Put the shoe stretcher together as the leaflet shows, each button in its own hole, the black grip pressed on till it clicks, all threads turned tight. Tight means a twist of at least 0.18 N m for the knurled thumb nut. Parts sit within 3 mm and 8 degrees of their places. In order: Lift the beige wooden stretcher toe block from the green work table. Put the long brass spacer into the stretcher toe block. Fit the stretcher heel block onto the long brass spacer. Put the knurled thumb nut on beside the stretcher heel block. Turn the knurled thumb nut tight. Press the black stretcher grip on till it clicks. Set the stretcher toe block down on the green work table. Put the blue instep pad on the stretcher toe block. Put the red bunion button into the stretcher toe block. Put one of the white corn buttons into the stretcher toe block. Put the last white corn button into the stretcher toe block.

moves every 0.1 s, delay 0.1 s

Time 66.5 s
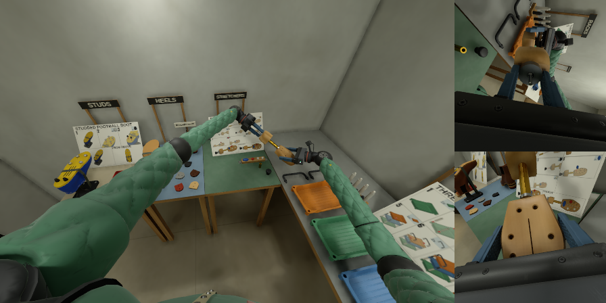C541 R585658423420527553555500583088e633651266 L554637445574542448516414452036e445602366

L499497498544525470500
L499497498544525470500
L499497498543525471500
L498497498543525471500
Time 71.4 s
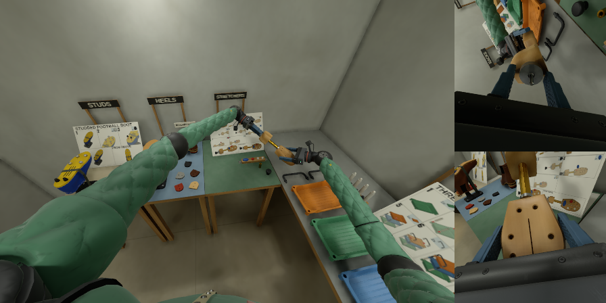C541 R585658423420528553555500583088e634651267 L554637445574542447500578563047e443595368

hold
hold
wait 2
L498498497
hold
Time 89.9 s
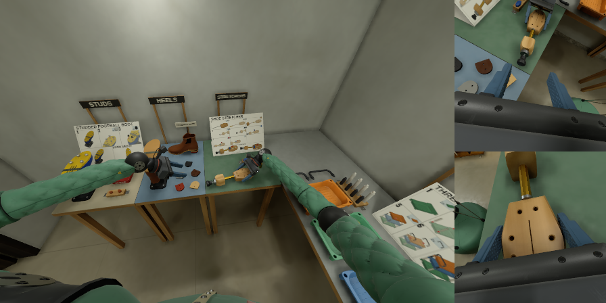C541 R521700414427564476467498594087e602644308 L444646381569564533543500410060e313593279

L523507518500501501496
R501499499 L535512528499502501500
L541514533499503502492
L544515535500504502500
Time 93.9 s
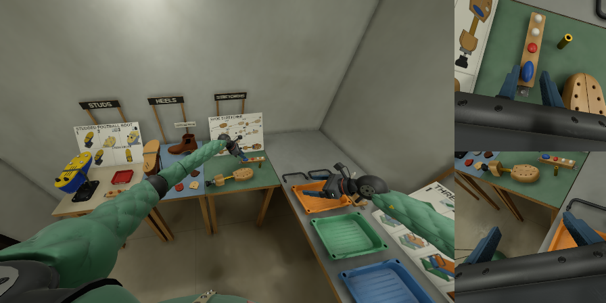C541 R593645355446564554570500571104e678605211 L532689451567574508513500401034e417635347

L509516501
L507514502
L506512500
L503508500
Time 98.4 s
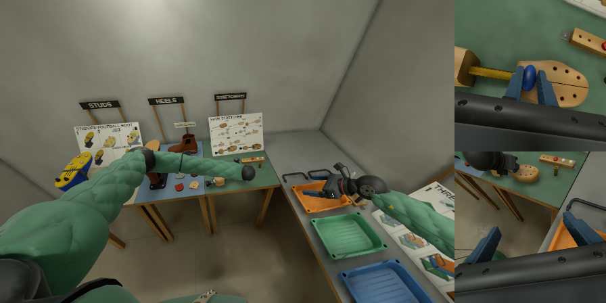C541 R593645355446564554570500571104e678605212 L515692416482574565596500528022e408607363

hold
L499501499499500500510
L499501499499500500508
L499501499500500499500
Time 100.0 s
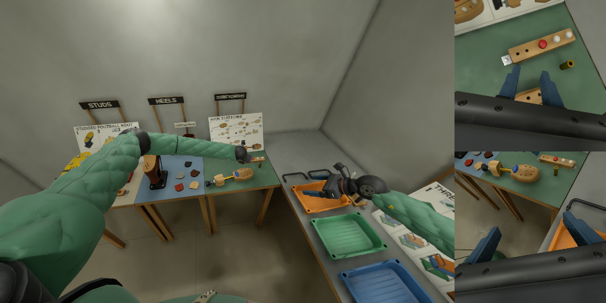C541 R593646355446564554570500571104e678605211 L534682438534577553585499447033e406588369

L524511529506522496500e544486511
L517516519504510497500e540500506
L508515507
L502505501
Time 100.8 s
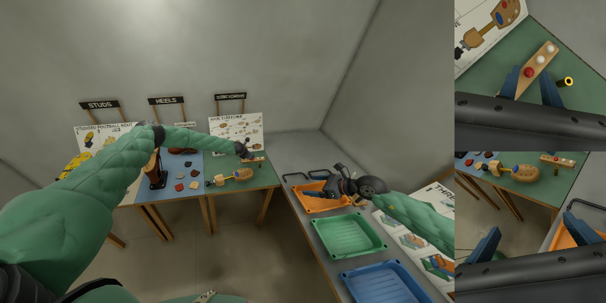C541 R593645355446564554570500571104e678605211 L546688452556571544562500421033e422584373

L508517503
L506513503
L504510501500500500500
L503507500
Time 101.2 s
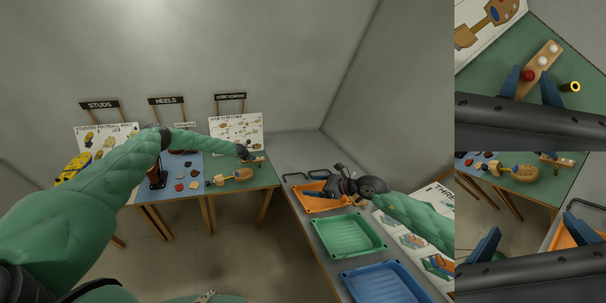C541 R593646355446564554570500571104e678605211 L549695453556571543561500421033e428587372

L500503499
L499500497500500500466
L499499497
hold
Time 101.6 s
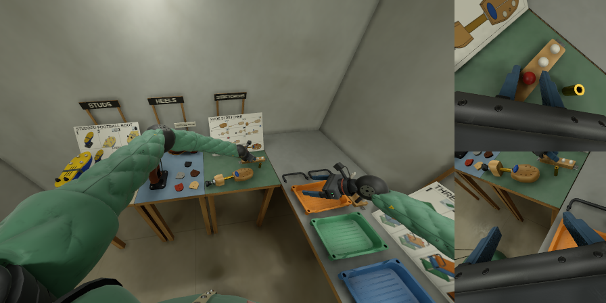C541 R593646355446564554570500571104e678605211 L550697454556571543561500421032e429588372

hold
L499498496e513494502
L498490496
L497481494500501500500
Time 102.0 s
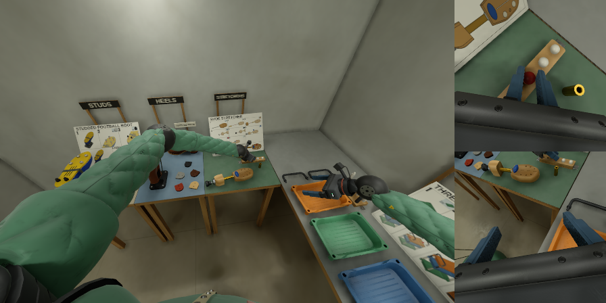C541 R593646355446564554570500571104e678605211 L550697454556571543561500421020e430587372

L488476485499506500500
L479477474499510501500e487460507
L475483470499512501500e485462505
L477489469499513501500e487472503
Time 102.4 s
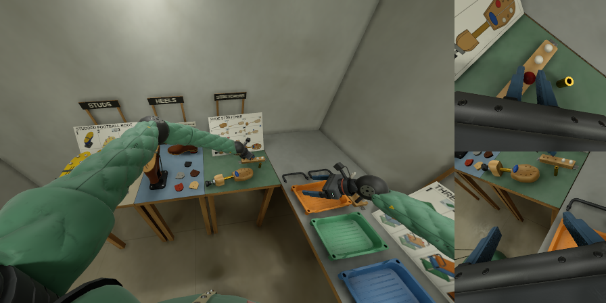C541 R593646355446564554570500571104e678605211 L544688449559571538554500416020e420575374

L479491472499513500500e484485500
L479490471500514500500e464512491
L476488467500516500500e442545479
L470487464500518500500e435556472
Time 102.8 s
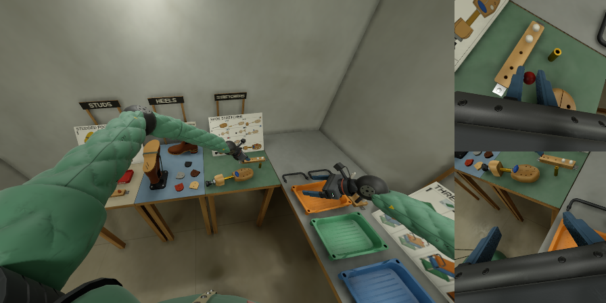C541 R593646355446564554570500571104e678605211 L535685439564572526538500407020e405574372

L464484463500518498500
L467486464500516498500
L478501474500511498500
L489513484500506499500
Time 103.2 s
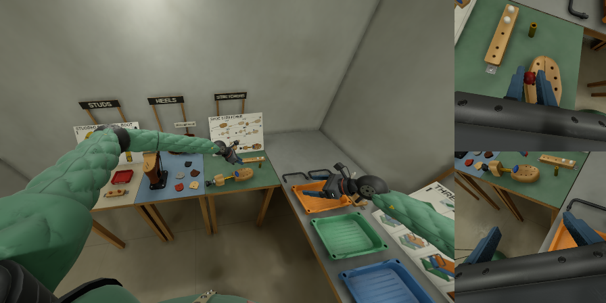C541 R593645355446564554570500571104e679605211 L523680425569571511516500401020e385585363

L496513493
L498503499
hold
hold
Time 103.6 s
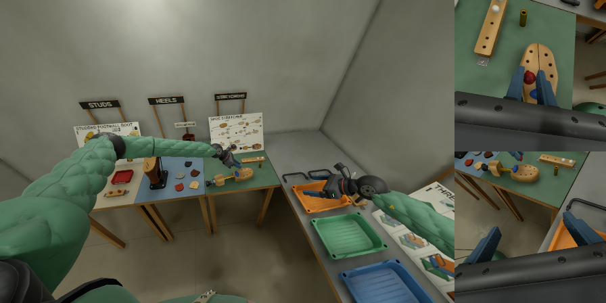C541 R594646355446564554570500571104e678605211 L521684423570571508512500401020e383589361

hold
L500499499
L508502501
L515506502
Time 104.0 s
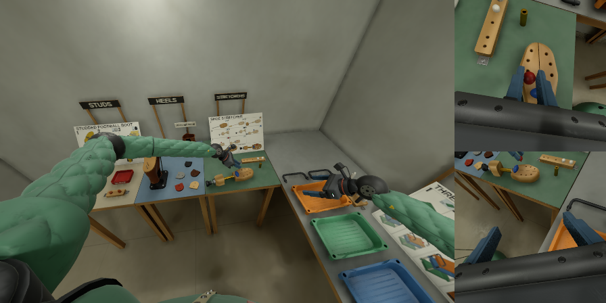C541 R593645355446564554570500571104e679605211 L521684423570571508512500401020e384589362

L515508501
L509509500501500500500
L502509500
L499508499
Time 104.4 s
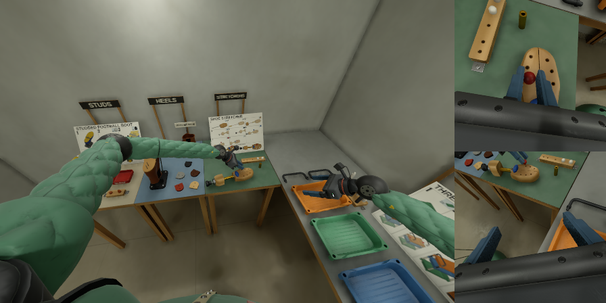C541 R593646355446564554570500571104e678605211 L526688424570571508512500401020e388592362

L499508499
L499509499
L500507498
hold
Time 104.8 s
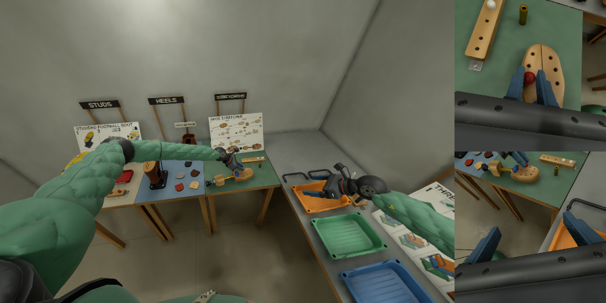C541 R593645355446564554570500571104e678605211 L526692424570571509512500401020e390595362

hold
L499501499499500500510
L499501499499501500508
hold
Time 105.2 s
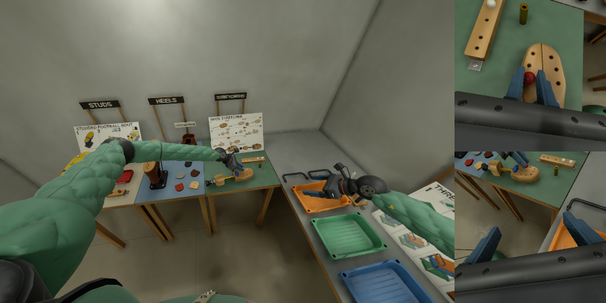C541 R593645355446564554570500571104e678605212 L526692424570571509512500401020e390596362

L500500498500500500500
L499496498
L497487498
L497477501500498500500
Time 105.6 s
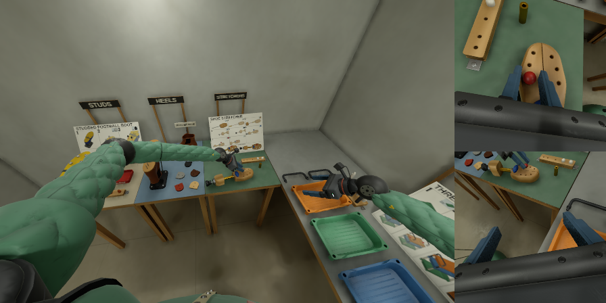C541 R593645355446564554570500571104e678605211 L526692424570571508512500401028e389595362

L507473511500492501500e514471515
L519478519500486502500
L525485522500483502500
L521493519499484502500e540473518
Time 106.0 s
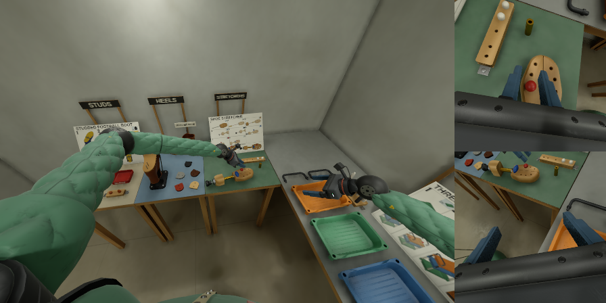C541 R594645355446564554570500571104e679605211 L530684428568571515522500402028e394584367

L518495516499485501500e530496509
L517495516500484500500e523515503
L521494519501481500500e522530499
L525495522501478499500e526541496
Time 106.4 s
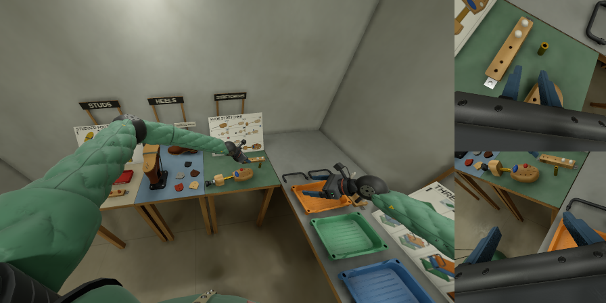C541 R593646355446564554570500571104e678605211 L539682437561573531546500411028e406581371

L529497525501477498500e534545495
L530503529502478498500e544544495
L529511526502482498500e548538495
L520518519502490499500
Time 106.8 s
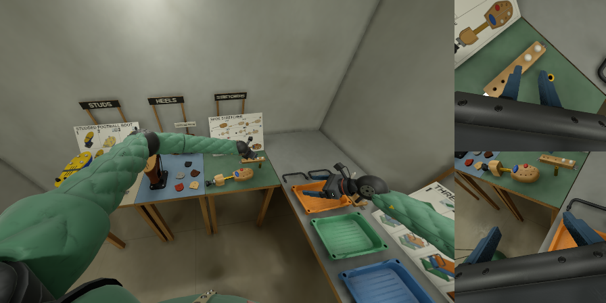C541 R593646355446564554570500571104e678605211 L550682446552571547568500426028e416593369

L511517512
L503509505
hold
L498499498
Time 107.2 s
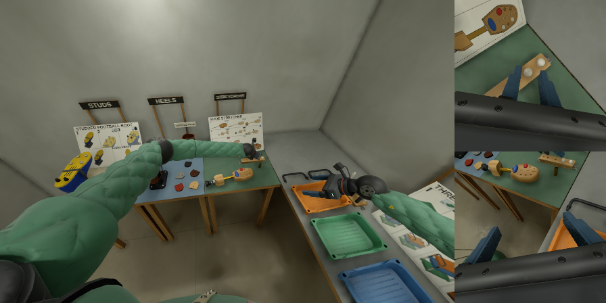C541 R593646355446564554570500571104e677605211 L556688452548570553574500433028e425601367

hold
hold
hold
L500500499
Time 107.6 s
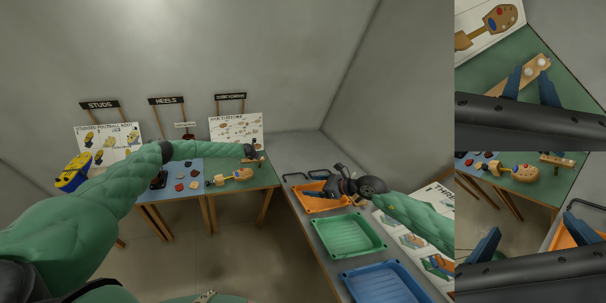C541 R593646355446564554570500571104e678605211 L556688452548570553574500433028e426601367

hold
hold
hold
L502506502
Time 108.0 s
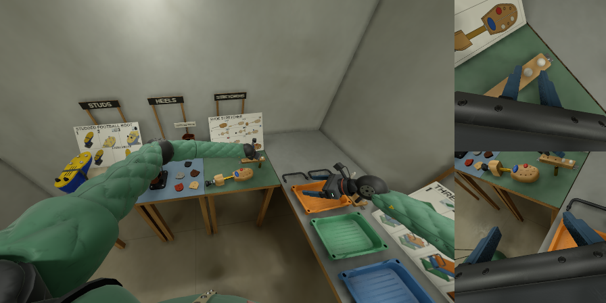C541 R593646355446564554570500571104e678605211 L556689452548570553574500433028e426601367

L504513505
L506515506500499500500
L504511506
L504509504
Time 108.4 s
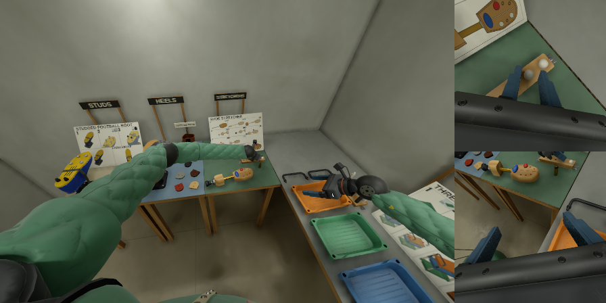C541 R593646355446564554570500571104e678605211 L559695455548570553574500433028e432604366

L501507503
hold
L499500499
hold
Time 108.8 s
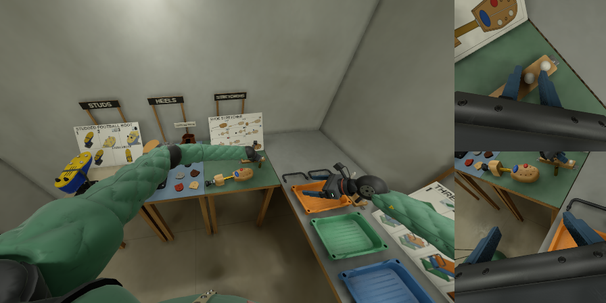C541 R593646355446564554570500571104e678605211 L559697456547570553575500433028e434606366

L499499498500500500471
hold
hold
hold
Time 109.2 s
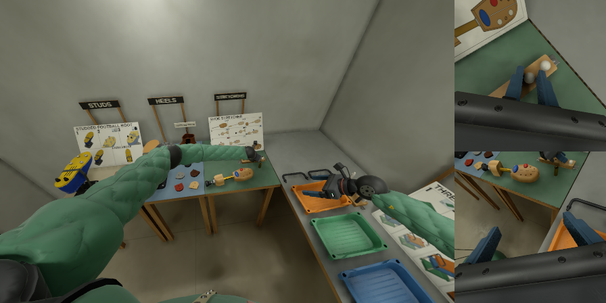C541 R593646355446564554570500571104e678605211 L559697456547570553575500433017e434606366

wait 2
L499496498
L499487497e506491504
L497478494500501500500
L489475481499504500500
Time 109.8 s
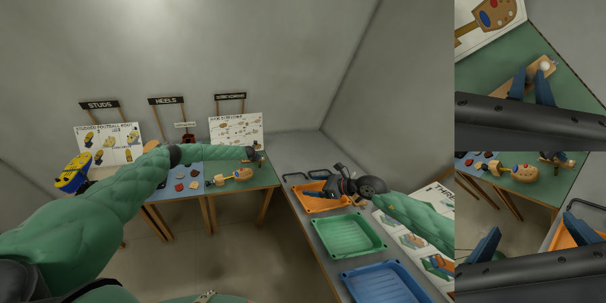C541 R593646355446564554570500571104e678605211 L559694455547570553574500433016e432603367

L479478466499507500500
L473482455499510500500e456486500
L471484450500512500500e455483499
L471485449500513500500e457481498
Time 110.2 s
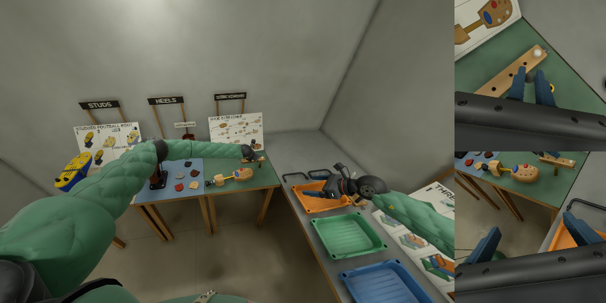C541 R593645355446564554570500571104e678605211 L551686442552570548567500426016e412597367

L472487449499514499500e460480497
L472487449499513499500e461481495
L471489450499511500500e463484493
L479501462500508500500e478495494
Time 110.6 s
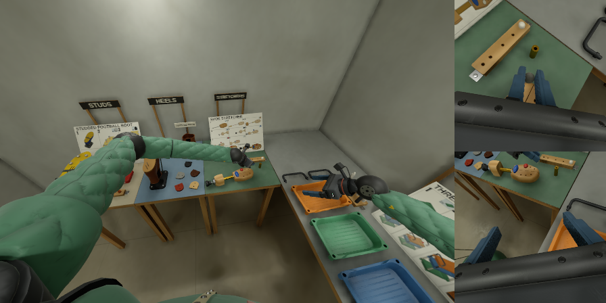C541 R593646355446564554570500571104e678605211 L539680422560570538553500415016e393591365

L488513478e493504496
L494514490e502506499
Le505502501
L499499499
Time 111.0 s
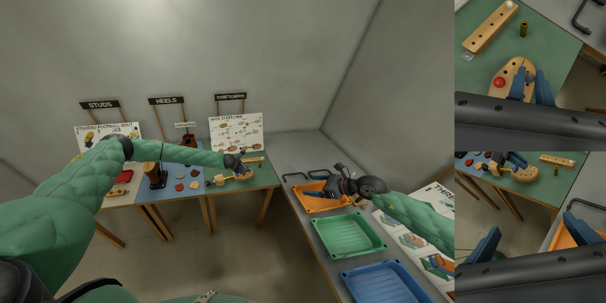C541 R593646355446564554570500571104e678605211 L535684415562570535549500413016e390592363

hold
hold
hold
L499498499
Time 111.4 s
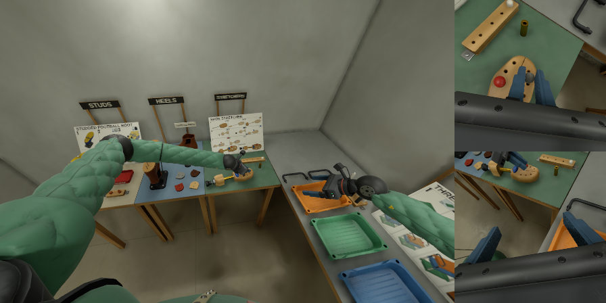C541 R593646355446564554570500571104e678605211 L534684414562570535549500413016e390593363

L499498499
L499498499
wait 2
L506502503
L513506507
L513509506
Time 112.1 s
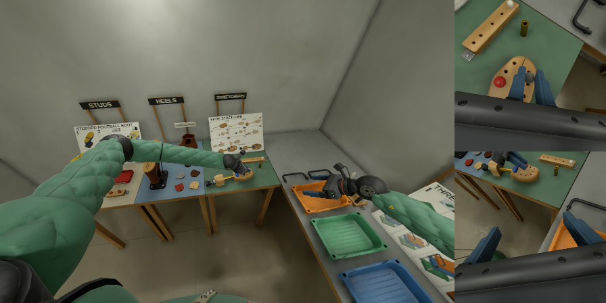C541 R593646355446564554570500571104e678605211 L535684415562570535549500413016e391593363

L508510503
L502509500
L499509499500500499500
L498509499
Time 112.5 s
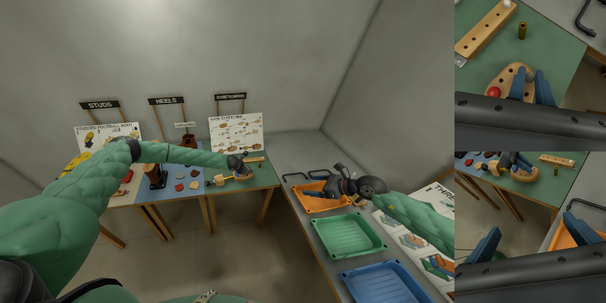C541 R593646355446564554570500571104e678605211 L539689417562570535549500413016e395597363

L499509499
L500505498
L499502498
hold
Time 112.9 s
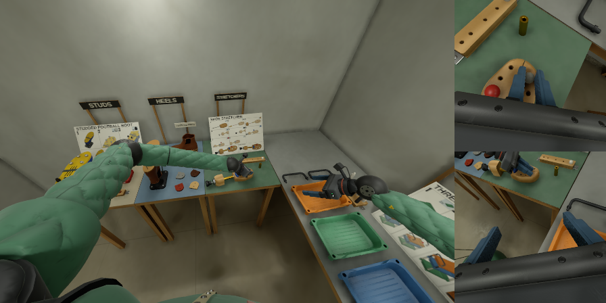C541 R593646355446564554570500571104e678605211 L539693417563570535549500413016e396599363

hold
L499499499500500500510
L499499499500500500508
hold
hold
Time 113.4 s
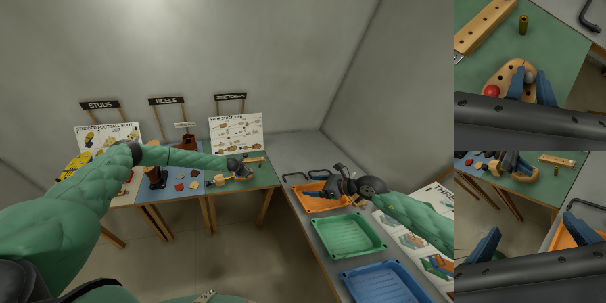C541 R593646355446564554570500571104e678605211 L539693417563570535549500413026e396599363

L499492499e507489507
L496480498e502481508
L500473507500501500500e508474512
L510476523500503500500
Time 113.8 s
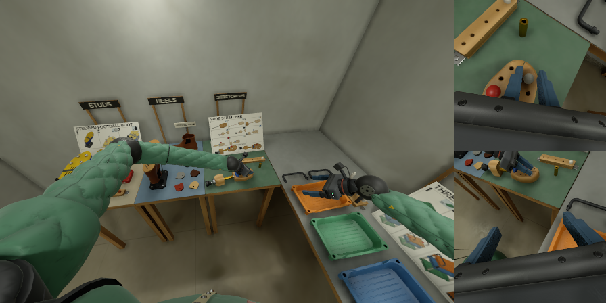C541 R593646355446564554570500571104e678605211 L539688417563570535549500413024e395593364

L520484537500504500503
L525490543499504500500e563451528
L523493539499504500504e569446526
L517493528500503500500e562450519
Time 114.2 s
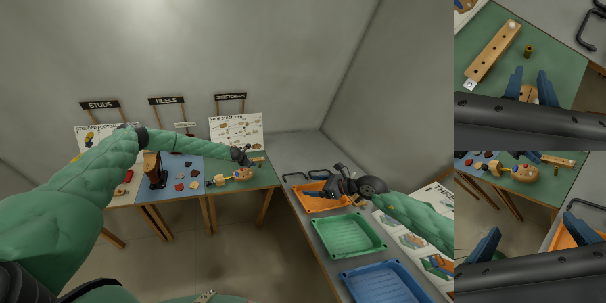C541 R593646355446564554570500571104e678605211 L548683432565570531544499410028e415575374

L509495518501502500500e548467511
L508494516501502500500e531492504
L509494516e517518499
L513497518501502500500
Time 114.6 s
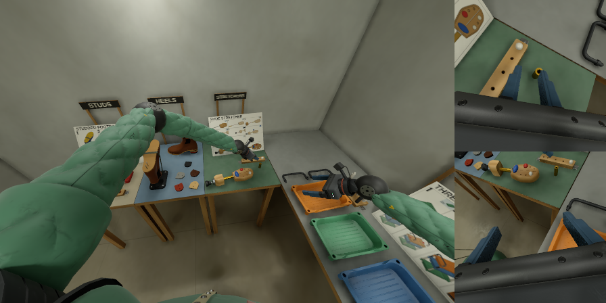C541 R593645355446564554570500571104e678605211 L552681442566570529541500409028e427567376

L519504527500502500500
L522512530500502500500
L521519521
L514520510
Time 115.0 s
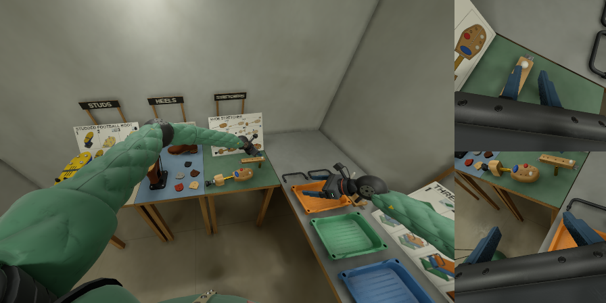C541 R593646355446564554570500571104e678605211 L561684453566570527537500407028e433589372

L507512502
hold
hold
hold
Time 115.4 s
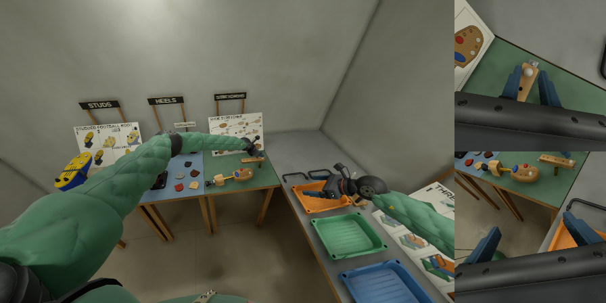C541 R593646355446564554570500571104e677605211 L564689454566570527538500407028e436593370

L503505500
L508512502
L510516501
L508512501500500499500
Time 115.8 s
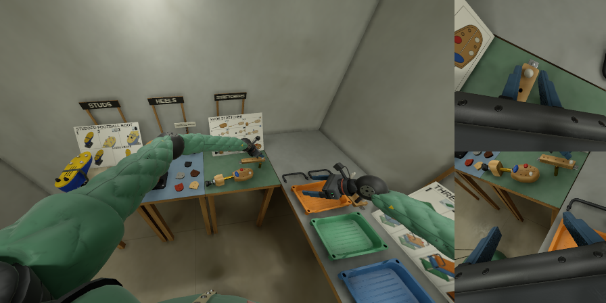C541 R593646355446564554570500571104e678605211 L566693455566570527538500407028e441598368

L505509501
L503506500
hold
L499499499
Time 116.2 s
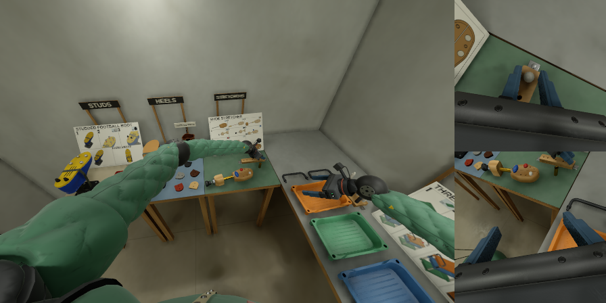C541 R593646355446564554570500571104e677605211 L569697456567569527538499407028e444603366

hold
hold
hold
L500497499500500500471
hold
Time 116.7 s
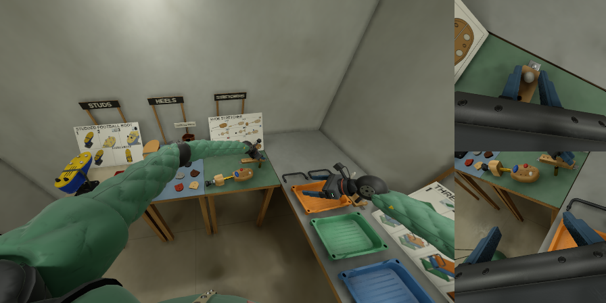C541 R593646355446564554570500571104e677605211 L568697456567569527538499407028e444603366

L499497498
hold
hold
hold
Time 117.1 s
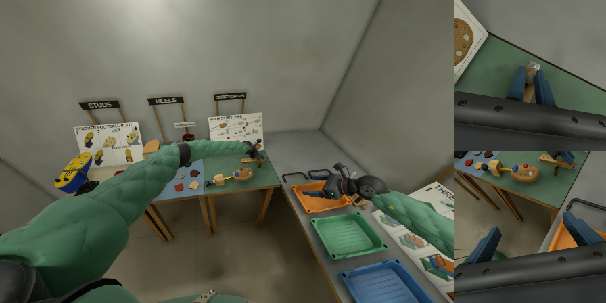C541 R593646355446564554570500571104e677605211 L569697456567569527538499407016e444603366

L499492498
L498482498
L492475491
L482475479500499500500
L472480469501498500500
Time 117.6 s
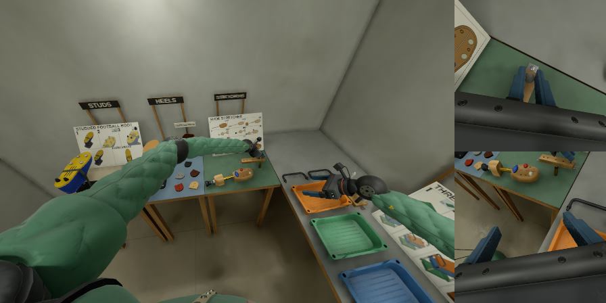C541 R593646355446564554570500571104e677605211 L567692455567569527538499407016e440598368

L467484462e472448513
L471488464499499501500e487450511
L481492472
L488495479e502481503
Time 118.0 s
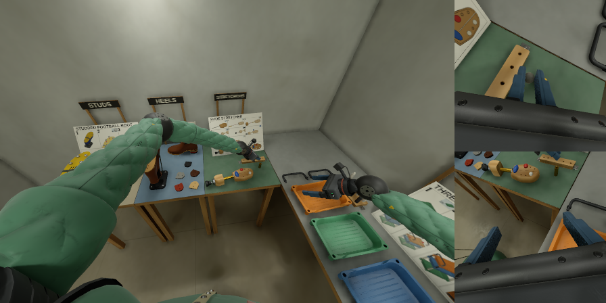C541 R593645355446564554570500571104e678605211 L555686442566569529540499409016e430568376

L491497482e499492501
L489497483500499500500e482511497
L488497483
L485497484500498499500
